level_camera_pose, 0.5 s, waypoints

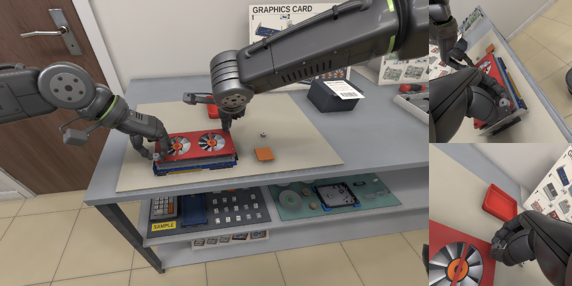R 31 320 386, 0 100 -1, 15 1 99, 7, tips 13 29 105, 20 47 105, 5 50 106, -8 34 52, -18 33 46. L -135 321 282, -2 100 -1, -97 -2 -24, 9, tips 13 -29 104, 20 -51 105, 5 -50 105, -9 -34 52, -18 -33 47. Base. Camera 386, 0 71 71, 100 0 0
R508580346500600499515501599007t500500500i500500500m500500500r500500500l500500500 L466580321498600499403498476009t500500500i500500500m500500500r500500500l500500500 B500500500

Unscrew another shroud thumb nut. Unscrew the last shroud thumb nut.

R508580347500600499415500552000t500515495i499494498m500489495r500501496l500501497 L467580320500600499485499401000t501487496i499506498m500508497r500499496l500499497
